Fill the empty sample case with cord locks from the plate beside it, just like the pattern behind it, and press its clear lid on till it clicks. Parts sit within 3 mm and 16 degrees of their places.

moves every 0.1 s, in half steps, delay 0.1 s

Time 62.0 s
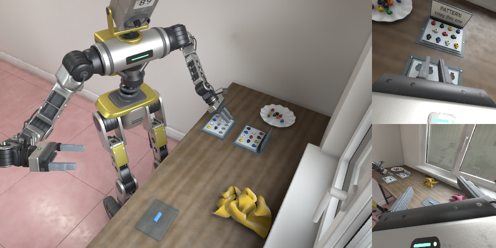C542 R425683408599507508509465407110e364711468 L569760544568565468458500409021e505691622

L604500536503486505500
L599500546502486506500
L594500554500486504500
L588500562500486504500
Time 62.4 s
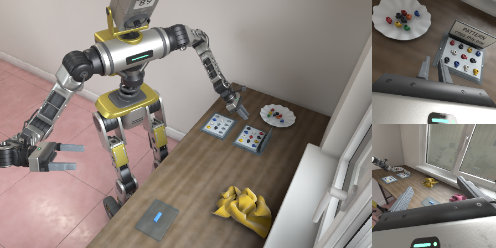C542 R425683408599507508509465407110e364711468 L592759553569569476467499405021e520687620

L585500569503486505500
L581500574503486505500
L578502576502486506500
L573504572500488504500
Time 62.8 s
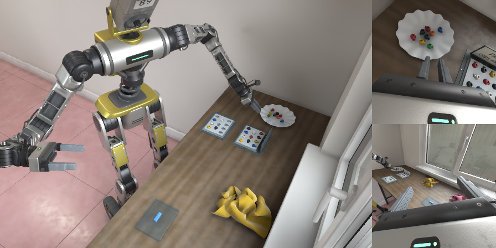C542 R425683408599507508509465407110e364711468 L610760569568572484478499403021e531679619

L566504562501490502500
L548508545501494502500
L531508525501496502500
L515506512
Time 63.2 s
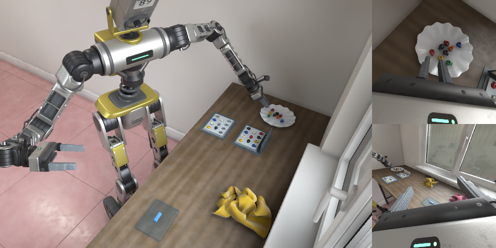C542 R425683408599507508509465407110e364711468 L623761581567573488484499401021e539673616

L505502504
L501502502
hold
hold
